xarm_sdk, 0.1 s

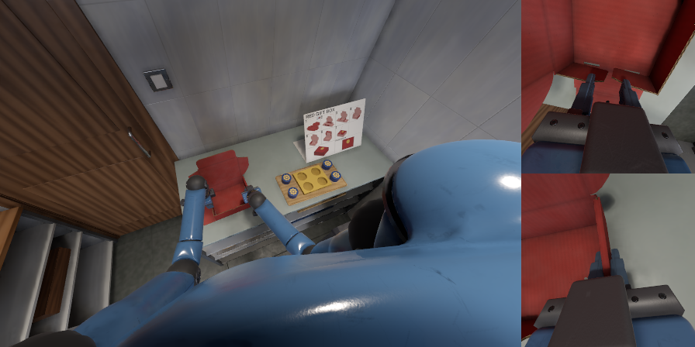R 532 -116 31, 67 3 -74, 4 -100 0, 13. L 520 94 71, 10 0 -99, -99 -2 -10, 43. Base. Camera 91 -25 897, 51 -19 -84, -35 -94 0
right.set_servo_cartesian([531.5, -116.3, 31.1, -180.0, -42.1, 2.2])
right.set_gripper_position(115)
left.set_servo_cartesian([520.5, 93.9, 71.1, -174.0, -0.1, -89.0])
left.set_gripper_position(384)
base.move(0.0, 0.0, 0.0)

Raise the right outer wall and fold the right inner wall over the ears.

right.set_servo_cartesian([533.3, -117.5, 21.3, -180.0, -42.1, 2.2])
right.set_gripper_position(88)
left.set_servo_cartesian([522.2, 94.3, 73.8, -173.3, 0.2, -88.4])
left.set_gripper_position(379)
base.move(0.0, 0.1, 0.0)
